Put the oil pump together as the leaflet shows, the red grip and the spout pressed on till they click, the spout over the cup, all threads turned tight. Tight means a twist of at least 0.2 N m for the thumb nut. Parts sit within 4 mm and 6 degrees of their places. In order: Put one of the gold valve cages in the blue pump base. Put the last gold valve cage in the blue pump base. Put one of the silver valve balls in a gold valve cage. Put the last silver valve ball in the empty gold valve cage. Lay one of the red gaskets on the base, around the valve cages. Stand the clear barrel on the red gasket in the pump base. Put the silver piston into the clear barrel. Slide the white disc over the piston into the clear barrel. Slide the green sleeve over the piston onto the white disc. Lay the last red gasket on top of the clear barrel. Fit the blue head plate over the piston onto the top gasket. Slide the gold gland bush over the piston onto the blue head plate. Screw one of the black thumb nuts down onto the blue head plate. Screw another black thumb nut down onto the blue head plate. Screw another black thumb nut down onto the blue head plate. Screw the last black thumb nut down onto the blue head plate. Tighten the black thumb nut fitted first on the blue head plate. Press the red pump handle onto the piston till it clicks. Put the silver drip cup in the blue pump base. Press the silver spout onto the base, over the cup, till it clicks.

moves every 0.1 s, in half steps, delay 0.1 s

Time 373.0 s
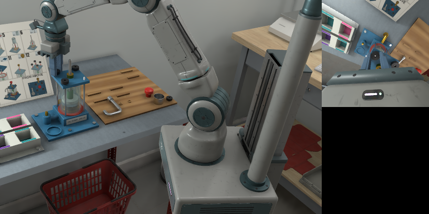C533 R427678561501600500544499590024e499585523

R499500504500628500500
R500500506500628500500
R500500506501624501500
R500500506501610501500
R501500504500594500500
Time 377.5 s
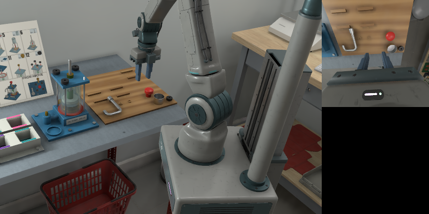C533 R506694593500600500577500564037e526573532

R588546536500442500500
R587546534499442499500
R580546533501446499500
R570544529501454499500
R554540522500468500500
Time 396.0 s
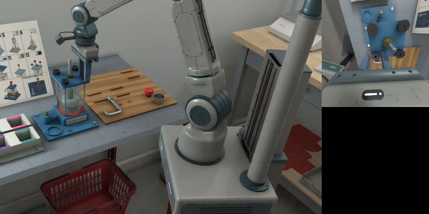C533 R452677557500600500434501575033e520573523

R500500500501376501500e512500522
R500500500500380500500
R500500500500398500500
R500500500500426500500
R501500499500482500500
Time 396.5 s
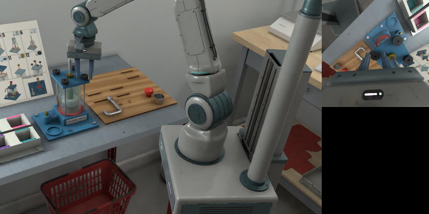C533 R452677557501600500401501487033e522574528

R500500500500536500487
R500500500500582500500
R499498499500606500500
R500498500500616500500
R500498500500620500500
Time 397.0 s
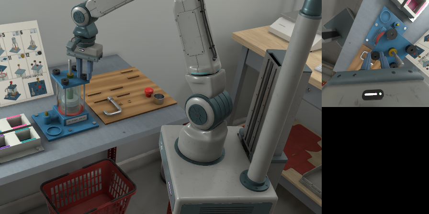C533 R452677557500600500403501526024e521573526

R499498499500620500500
R499498499500620500500
R499498499499620499500
R499498501499620499500
R499498501499620499500
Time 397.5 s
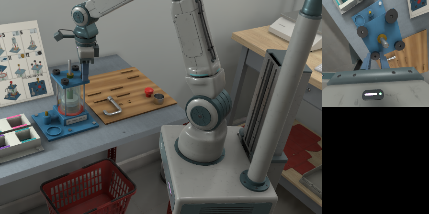C533 R452678557500600500473500596024e519573522

R499498501500620500500
R499498501500620500500
R499498501500620500500
R500498503500620500500
R500498503500620500500
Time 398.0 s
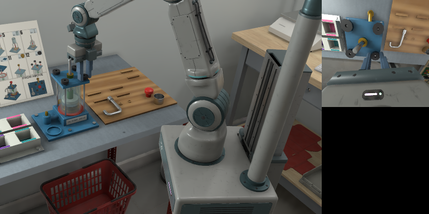C533 R452678557500600500569500572024e517573518

R500498503499620499500
R500498503499620499500
R500498503500620500500
R500498503500620500500
R500498503500620500500
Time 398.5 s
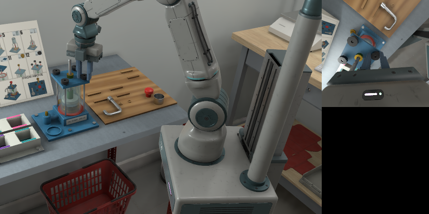C533 R452678556500600500595500468024e515574514

R500498503499620499500
R501498504499620499500
R501498504499620499500e491504486
R503498503499620499500
R503498503499616499500
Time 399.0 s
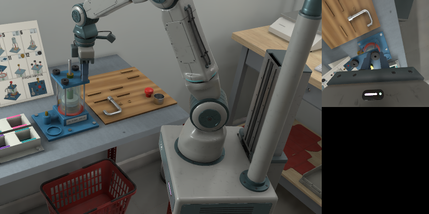C533 R452678557500600500520500402024e512574509

R503498503499600499500
R501498501499576499500
R501498501499544499500
hold
hold
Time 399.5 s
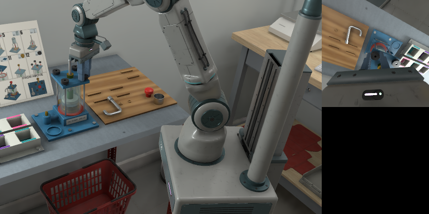C533 R452677557500600500456500410024e509576505

hold
R501498501500474500510
R501498501500444500508
R501500499500412500500
R500502497500392500500
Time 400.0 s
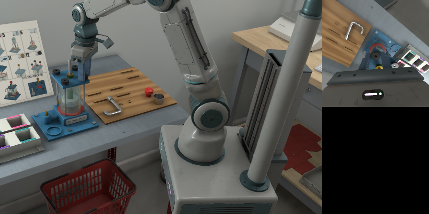C533 R452677557500600500479500402032e510575506

R499500499500382500500
R500498500500380500500
R500500500500378500500
R500500500501378501500
R500500500501378501500
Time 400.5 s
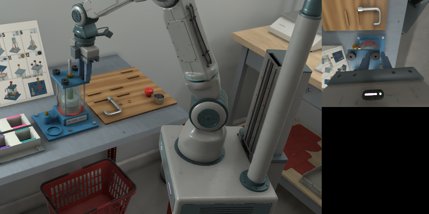C533 R452677557501600500572499431032e513574511

R501500499500380500500
R501500499500380500500
R500500500500378500500
R500500500500378500500
R500500500500378500500
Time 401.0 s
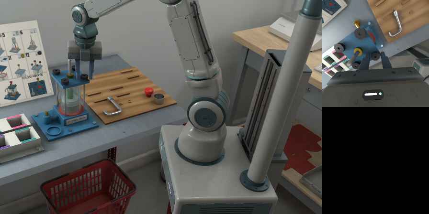C533 R452677557500600500598500518032e516573516

R500500500500380500500
R500500500500380500500
R500500500500380500500
R500500500499378501500
R501500501499378501500
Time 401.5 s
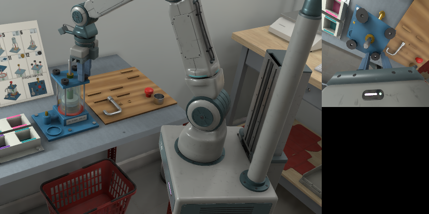C533 R452678557501600500534500594032e518573519

R501500501501378501500
R500500500501380501500
R499500499501380501500e512500522
R500500500500378500500
R500500500500378500500
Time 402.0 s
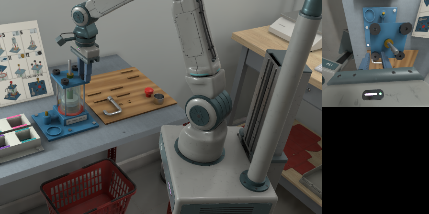C533 R452678557500600500428500569032e520573524

R499500499500378500500
R499500499501382501500
R500500500500400500500
R501500501500428500500
R500500500500482500500
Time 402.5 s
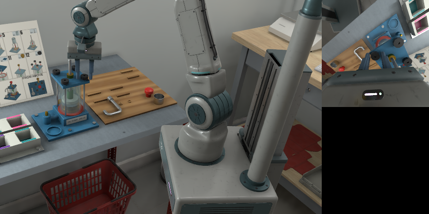C533 R452678557501600500402501480032e522574528

R500500500500536500488
R500498497500582500500
R500498500500608500500
R500498500500620500500
R500498500500622500495
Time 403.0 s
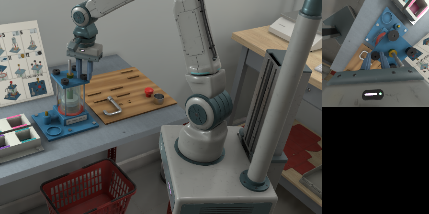C533 R452678557500600500404500530025e521573527

R500498500500622500500
R500498500500620500500
R500498500499620499500
R500498500499622499500
R499498501500622500500
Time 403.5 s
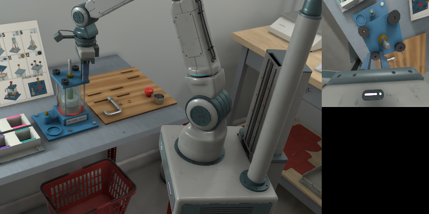C533 R452678557501600500478500598025e519573522

R499498501500622500500
R499498501500622500500
R499498501500622500500
R500498503500622500500
R500498503500622500500
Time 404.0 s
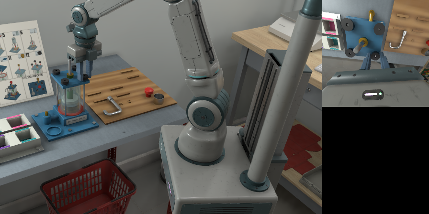C533 R452678557500600500574500567025e517573518

R500498503500620500500
R500498503500620500500
R500498503500622500500
R500498503499622499500
R500498503499622499500
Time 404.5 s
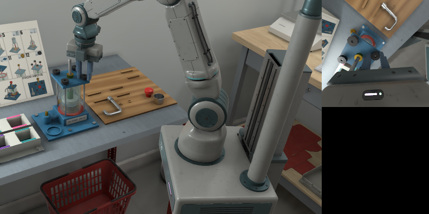C533 R452678557500600500595500470025e515574514

R500498503500622500500
R500498503501622499500
R500498503501622499500
R500498503500620500500e491504486
R500498503500618500500
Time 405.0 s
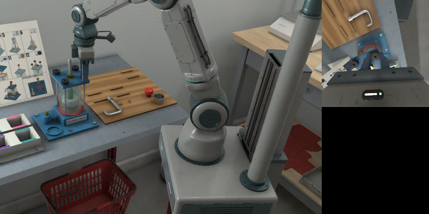C533 R452678557501600500521500402025e511575509

R501498501500600500500
R501498501500576500500
R501498501500544500500
hold
hold
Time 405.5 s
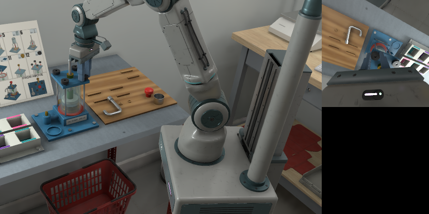C533 R452678557500600500456500410025e509575506

hold
R501498501500474500510
R501498501500444500507
R500500500500412500500
R500502500500394500500
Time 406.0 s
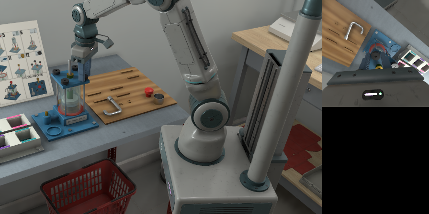C533 R452677557500600500479500402032e510575507

R499500499500382500500
R500500500501378501500
R500500500501378501500
R501500499500380500500
R500500500500380500500
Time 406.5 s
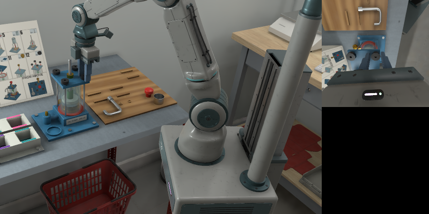C533 R452678557500600500572500431032e513574511

R500500500500378500500
R500500500500378500500
R500498500500378500500
R500500500500380500500
R500500500500380500500
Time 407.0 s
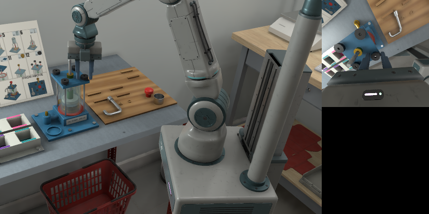C533 R452678557500600500596500528032e515574516

R500500500500380500500
R500500500500378500500
R500500500499378501500
R500500500499378501500
R500500500501380501500
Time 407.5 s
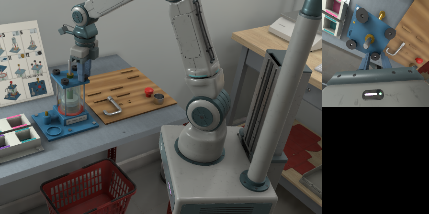C533 R452678557500600499523500597032e518573520

R501500499501380501500
R501500499501378501500
R500500500500378500500
R499500501500378500500
R500500500500380500500
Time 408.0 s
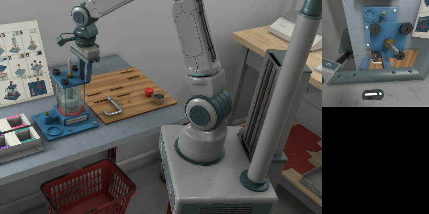C533 R452678557500600500427500569032e520573524

R500500500501380501500e512502522
R501500499501382501500
R500500500500400500500
R500500500500428500500
R500500500500482500500
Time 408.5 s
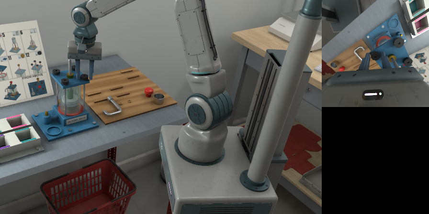C533 R452678557500600500401500486032e522574528

R500500500500538500487
R499498499500586500500
R500498500500612500500
R500498500500624500500
R500498500499626499492
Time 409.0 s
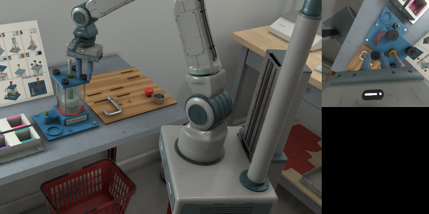C533 R452678557500600500402500522026e521574527

R500498500499626499500
R500498500499626499500
R500498500499626499500
R500498500499626499500
R499498501499626499500
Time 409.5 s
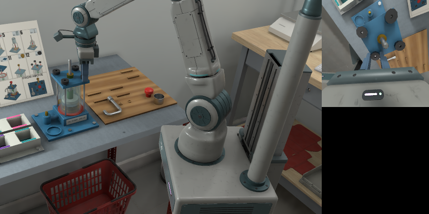C533 R452678557500600500485500599025e519573522

R499498501499626499500
R499498501500626500500
R500498503500628500500
R500498503500628500500
R500498503500624500500
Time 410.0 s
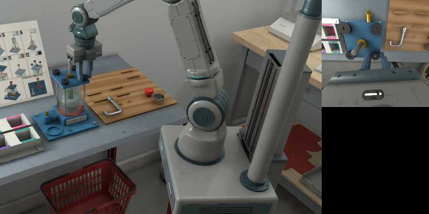C533 R452678557501600500581500559025e517573518

R500498503500610500500
R500498503500592500500
R500498503500580500500
R500498503500574500500
R500498503500572500500
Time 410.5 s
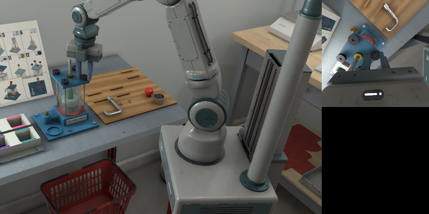C533 R452678557500600500599500486025e515574514

R501498501500572500500
R500498500500572500500
R499498499500566500500
R499500499500544500500
R499500499500518500504
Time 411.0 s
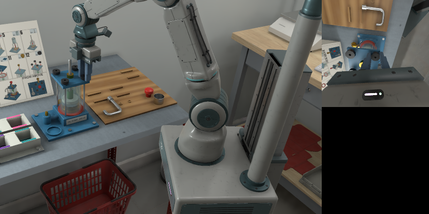C533 R452678557500600500571500430024e513574512

hold
hold
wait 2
R497500500500502500510
hold
R500500500
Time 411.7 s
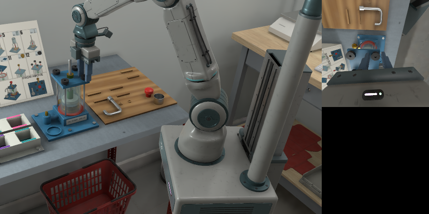C533 R452678557500600500568500427034e513574511

hold
R503490500
R500476500
R500448500
R501416501
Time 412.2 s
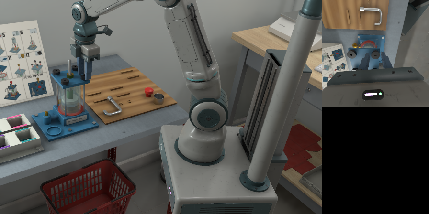C533 R452676557501600500568500426034e514574511

R501404501500496500500
R500416503500486500500
R496446504500468500500
R493474507500444500500
R493494510500422500500
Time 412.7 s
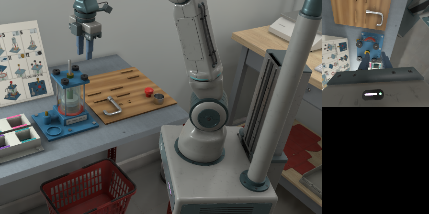C533 R452656558500600500578500437034e521571510

R492502511500412500500
R492504511500408500500
R490504510500406500500
R492502511500406500500
R492502511500406500500
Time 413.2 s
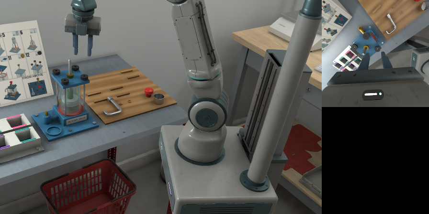C533 R450656560501600500600499501034e520571513

R492504511500406500500
R492504511501406501500
R490504513501406501500
R492502511500406500500
R492502511501406499500
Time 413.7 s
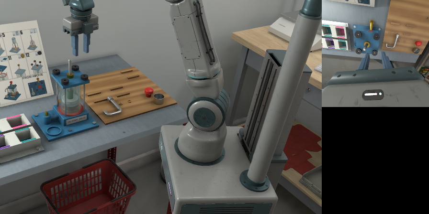C533 R448657563500600500568500574034e518573517

R492502511500406500500
R492504511500406500500
R492504511500406500500
R492504511501406501500
R492502511501406501500
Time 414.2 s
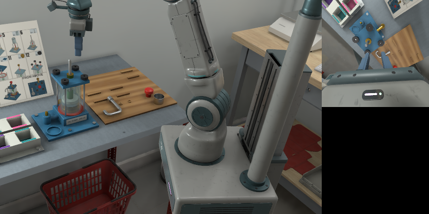C533 R445658566501600500485500599034e517574521

R492502511500406500500e500506525
R490502513500406500500
R492504514500408500500
R492502511500408500500
R493504510500408500500
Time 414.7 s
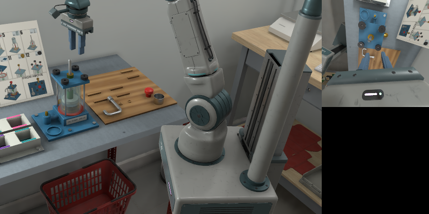C533 R443659569501600500418500557034e517575526

R493504510500412500500
R494514509500426500500
R494532506500446500500
R497558503500468500500
R499580501
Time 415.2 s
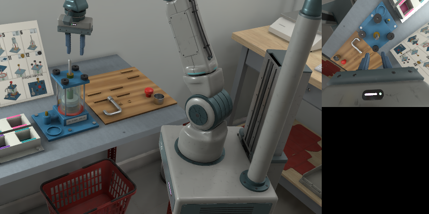C533 R442662571501600500400501501034e516577531

R500578500
R500558500
R500530500
R501512501
R500502500
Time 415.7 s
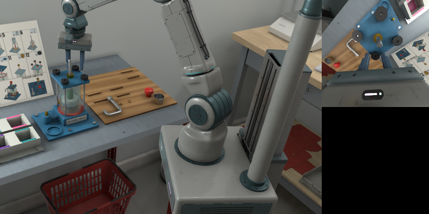C533 R442677571501600500400501495034e512580534

R500500500
hold
R500500500500500500484
hold
hold
hold
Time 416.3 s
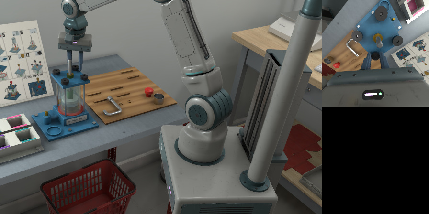C533 R442678571501600500400501495024e512580534

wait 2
R500500500500526500500
R500500500500556500500
R500500500500588500500
R501500501500610500500
R501500501500622500500
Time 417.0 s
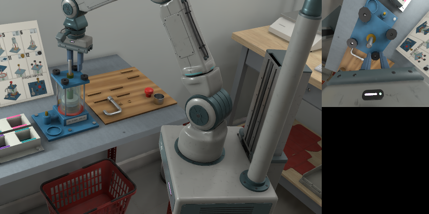C533 R442678571501600500407501538024e511580532

R501500501500624500500
R501500501500624500500
R501500501500626500500
R501500501500626500500
R501500501500624500500
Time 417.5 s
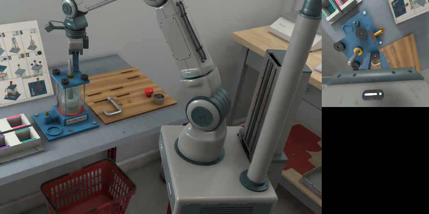C533 R442678571501600500478500598024e507580527

R501500501500624500500
R501500501500624500500
R501500501500626500500
R501500501500626500500
R501500501500626500500
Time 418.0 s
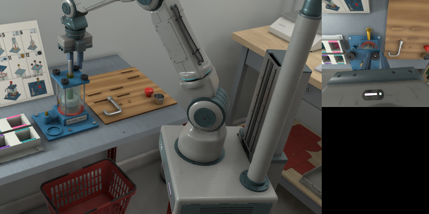C533 R442678571501600500583499556024e503581521

R501500501500622500500
R501500501500608500500
R501500501500590500500
R501500501500578500500
R501500501500574500500
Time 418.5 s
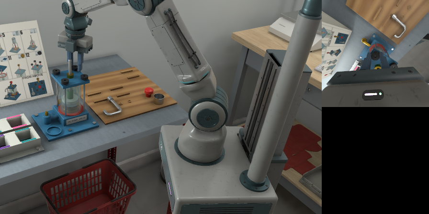C533 R442678571501600500597500475024e499583515

R501500501500572500500
R500498500500572500500
R500498500500572500500
R500498500500568500500
R499500499500546500500
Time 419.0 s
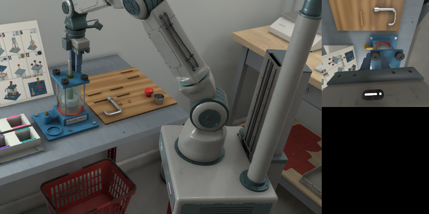C533 R442678571501600500561500421026e497584512

hold
hold
hold
R499500501500514500500
R499500501500526500500
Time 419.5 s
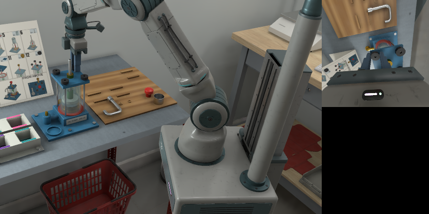C533 R442678571501600500549500413026e495585510

R499500501500534500500
R500500500501532501500
R500500500501520501500
R500500500500508500500
hold
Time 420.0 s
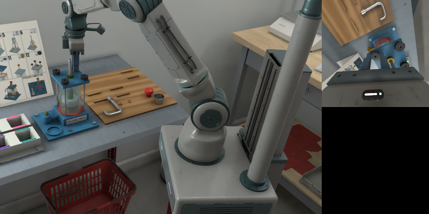C533 R442678571500600501529501404025e494585509

hold
R501500501500512500500
R501500501500524500500
R500500500500532500500
R499500501500530500500
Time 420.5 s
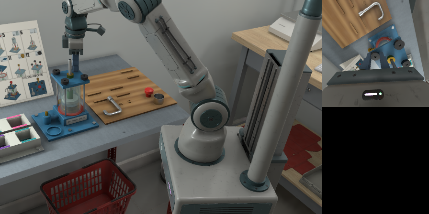C533 R442678571501600500521500402024e494586508

R499500501500522500500
R500500503
hold
hold
R500500503500504500510
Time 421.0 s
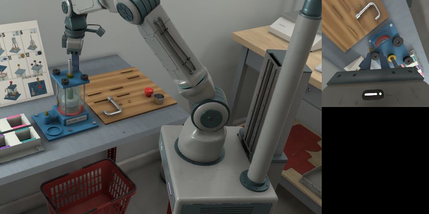C533 R442678571501600500508500400024e493586507

R500500503500504500509
R500500500
hold
R500490497
R499476499
